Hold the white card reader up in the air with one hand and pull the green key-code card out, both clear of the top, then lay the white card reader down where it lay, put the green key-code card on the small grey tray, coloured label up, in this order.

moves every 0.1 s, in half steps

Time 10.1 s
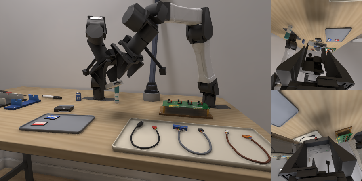C511 R472530414548585479549494587069 L490517407439571536459511409060

L489522496502500500500
L487528497
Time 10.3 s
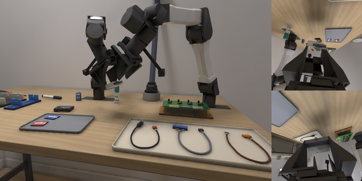C511 R472530414548585479549494587069 L489519406439571536459511409054

L482528502504502499500
L483526498
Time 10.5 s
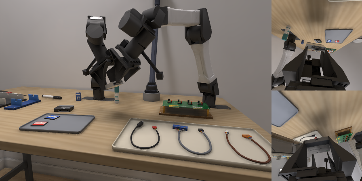C511 R472530414548585479549494587069 L488522406440571537459512410054

L485520499
L486514503
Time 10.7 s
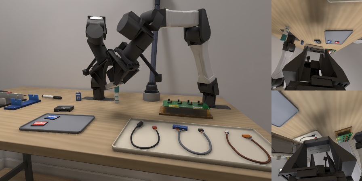C511 R472530414548585479549494587069 L487523406440571537459512410054

hold
L495508503
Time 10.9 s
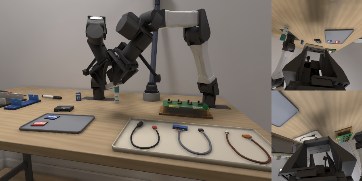C511 R472530414548585479549494587069 L486523406439570537458512410054

hold
hold
hold
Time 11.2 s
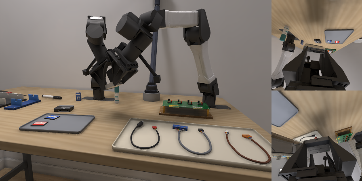C511 R472530414548585479549494587069 L486523406439570537458512410054

R502498498 L500502502500500500460
R500500500500500500500 L500498500500500500460
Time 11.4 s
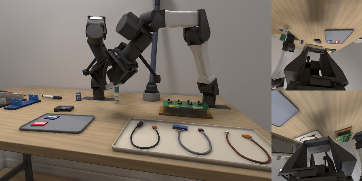C511 R472530414548585479549494587069 L486523406439570536459511410043

L501498506502500500460
R496500501500502502500 L501498506500500500490
R487508513508504507500 L508496500499498496490
R473516528515506513500 L520496487499494494490
R463524545522506518500 L526492486496492491500
R452530562530510524500 L534492478495490489500
R439536577537512531500 L543490472493488487500
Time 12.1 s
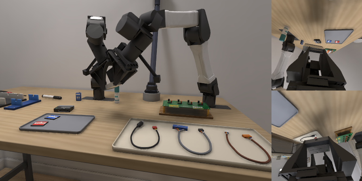C511 R471531414546586480550494587069 L486523405439571535460511409042

R426542592547512535500 L552488466493486485500
R413546609554514541500 L561486460492482481500
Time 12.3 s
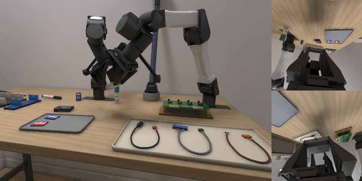C511 R471531415546586480549494587069 L487523405439571535460511409042

R401550626562516548500 L568484454489480480500
R390552645569518554500 L577484448487478478500
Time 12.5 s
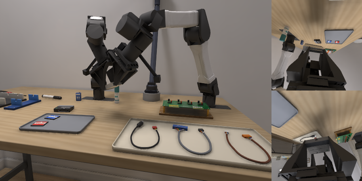C511 R470531415545587480550494586069 L487524405439571535460511409042

R381552659576518559500 L584482443487476476500
R388546653573516554500 L580480444487476476500
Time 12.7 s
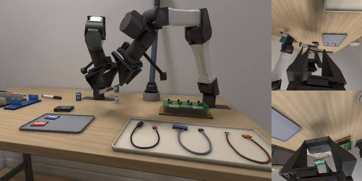C511 R460537427529596497557485581069 L494523400442576530467511406042

hold
L519484494
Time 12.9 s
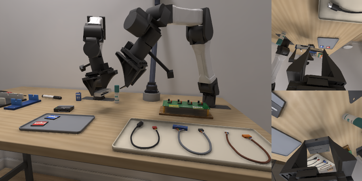C511 R456538434523597508559480578069 L496524398445579526471511405042

hold
R493498506503502505500
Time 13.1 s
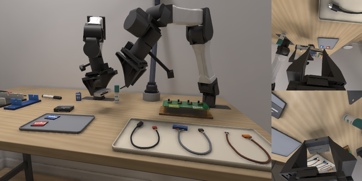C511 R456538434522597508559480578069 L497524398445579526471511405042

R495498505503506505500 L504480499494498501500
R495500505503512505500 L500480498494496501500
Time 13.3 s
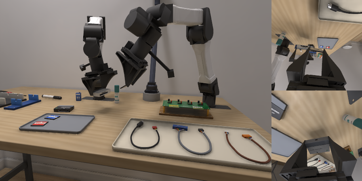C511 R455538435521598507562481576069 L496523398445579525471510405042

R495504507503522505500 L489484496497494503500
R500506508501528506500 L477486497498494502500
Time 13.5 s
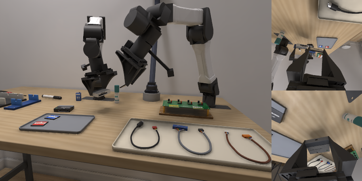C511 R455539435520598507568481571069 L495522397444579524473510404042

R500506508502534508500 L465490497498494502500
R497506507500538508500 L458502495498492502500
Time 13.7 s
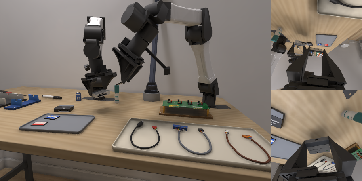C511 R455539436518598506576483562069 L492521397442579522475509404042

R497506505498538509500 L460516494500492500500
R497506507498538509500 L461522492500492500500
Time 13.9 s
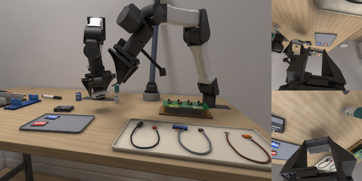C511 R455540437515599503584485552069 L488522397442579521478509403042

R499506504498538509500 L461522490500494500500
R499506506499538506500 L461520490500494500500
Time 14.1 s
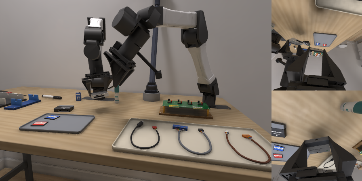C511 R455541437513599501591488540069 L484524396441579520480510403042

R497508507497540507500 L461518490500494500500
R497508507498538509500 L463520490498492502500
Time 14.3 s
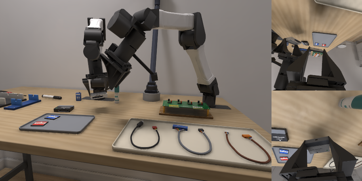C511 R455542438510599500596490528069 L481526395441579519482510402042

R497510507498538509500 L462522486498492502500
R497510505498540509500 L462526486500494502500
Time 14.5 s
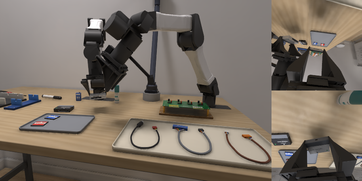C511 R455543439507600498599493515069 L477528394440578517485510402042

R499512506500538508500 L463530488500494500500
R499512504497538507500 L466532487500492500500
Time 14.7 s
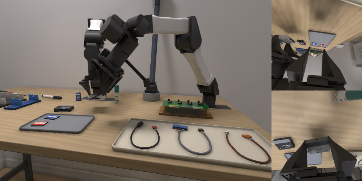C511 R455544440504600498600496502069 L474531393440578516487510401042

R499514504497538507500 L466530487500492500500
R499516504498538509500 L466528487500494502500
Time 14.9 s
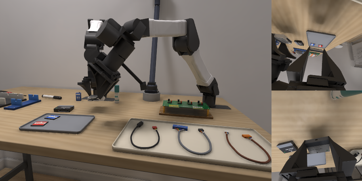C511 R455546440502600497599498489069 L471534392439578515489511401042

R498518502498540509500 L467528489498494502500
R497520503498540509500 L469530488498492502500
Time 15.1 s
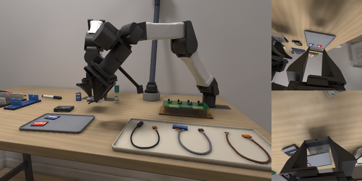C511 R455548441498600497597501475069 L468536391438578513491510401042

R498522502497536507500 L469532488500492502500
R498524502497536507500 L469534490500492502500
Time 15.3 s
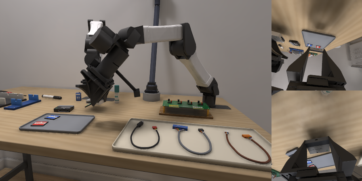C511 R454550441495600497593503464069 L465539390437577512494511401042

R498522502497532507500 L472534492500492500500
R496522501497528507500 L472532494500492500500
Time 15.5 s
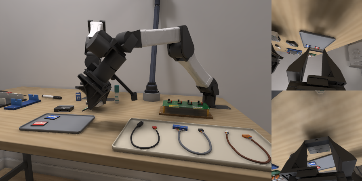C511 R454552442493600497589505454069 L463543389437577511497511401042

R498526498499518504500 L474528495
R496530499498510502500 L481524498500496500500
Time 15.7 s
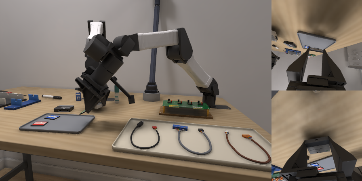C511 R454555442492600498586506449069 L461545389437577510498511401042

R498528500 L487518499
R500522500 L491514498
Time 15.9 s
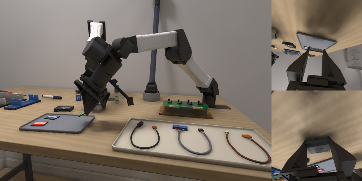C511 R454557442491600497586506449069 L460546389437577509499512401042

R500516498 L493510497498500502500
hold
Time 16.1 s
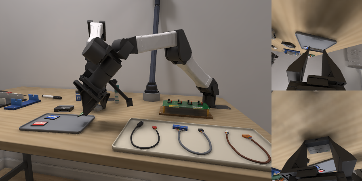C511 R454557442492600497586506449069 L460547388436576509499511401042

L497510503
R500512498
L498502500
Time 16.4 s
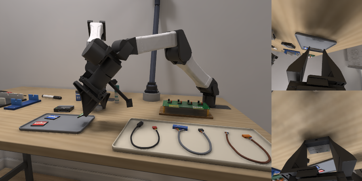C511 R454557442492600497586506449069 L460547388436577509499511401042

hold
hold
R500510498500502500510 L498504500500500500509
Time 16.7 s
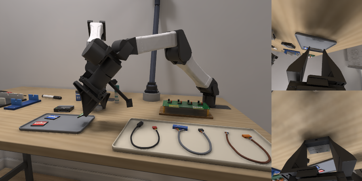C511 R454557442492600497586506449071 L460547388436577509499511401042

R500508498500500500500 L498504502
R502504498 L490506510
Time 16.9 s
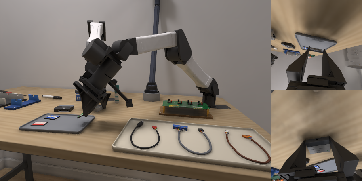C511 R454557442492600498586506449075 L459548389436577509499511401043

R502500498 L487508515
R502490498 L475508526498502500500
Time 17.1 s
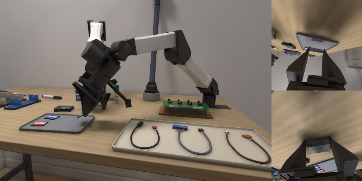C511 R454557442491600498586506449075 L458548390436577509499511401043

R503476495 L464514532
R505456497 L466526530498504502509
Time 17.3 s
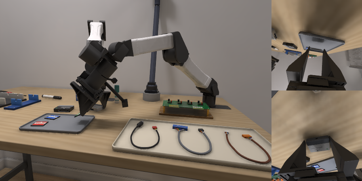C511 R454555442491600498586507449075 L454549394436576510498510401043

R509440502 L472536522498504502500
R513432512 L484536512
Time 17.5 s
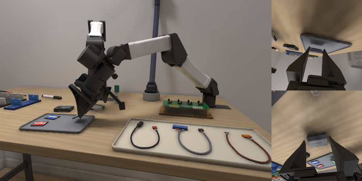C511 R455548443491600497586506449075 L452552396435576510496510401043

R517430521 L493536506
R520432526 L498532502
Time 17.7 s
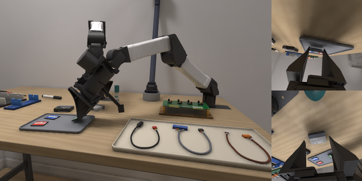C511 R457542445492600497586506449075 L452554396435575510496509401043

R521440528 L500530502
R515458523 L500520502
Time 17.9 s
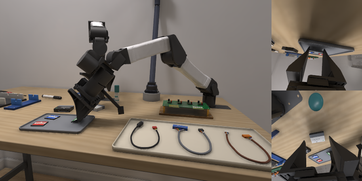C511 R459536447492600497586506449075 L451555396435575510496509401043

R510474516 L501518504
hold
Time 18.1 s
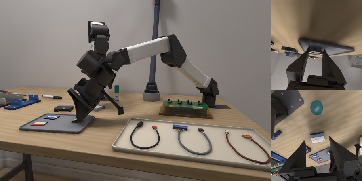C511 R460535449492600498586506449075 L451555396435575510496509401043

hold
R500496500498500500500
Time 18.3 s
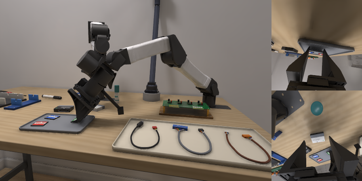C511 R460535449492600498586506449075 L451555396435575510496509401043

hold
hold
hold
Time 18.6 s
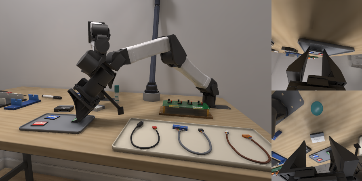C511 R460534449492600497586506449075 L451555396435575510496509401043

L503514503502500498511
L502510502500500498500
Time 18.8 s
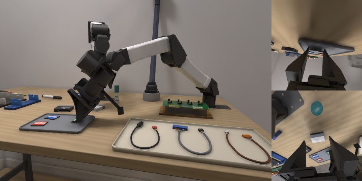C511 R460534449492600497586506449075 L451555395434575510496509401054

L499506506
L500498500500500500500
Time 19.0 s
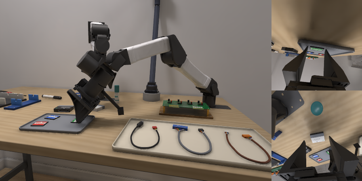C511 R460534449492600497586506449075 L451556396435575510496509401054

L500488498
L498476502
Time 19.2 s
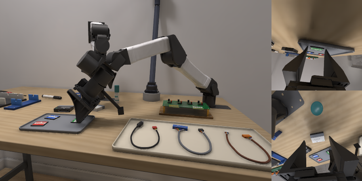C511 R460534449492600497586506449075 L452555395435575510496510401054

L500450500498500502500
L505430497
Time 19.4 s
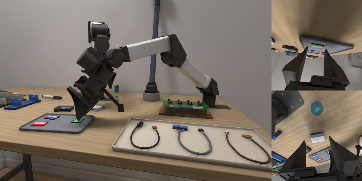C511 R460534449492600497586506449075 L452552395435575510496509401054

L516422497498502502500
L527420494498502502521
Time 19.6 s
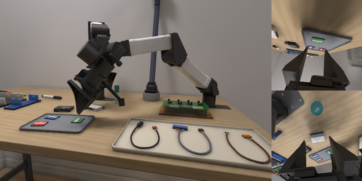C511 R460534449492600497586506449075 L453546395435575510496509401054

L539426491
L543438491500500502500
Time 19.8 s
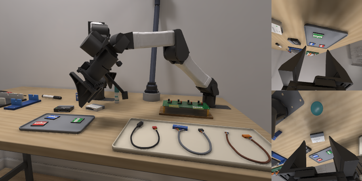C511 R460534449492600497586506449075 L457539394435575510495509401074

L536458494
L522474497
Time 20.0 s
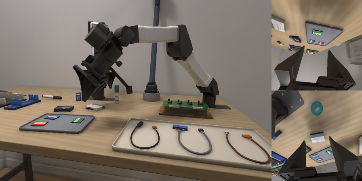C511 R460534449492600497586506449075 L460534393434575510496509401075

L513488501502500498500
hold
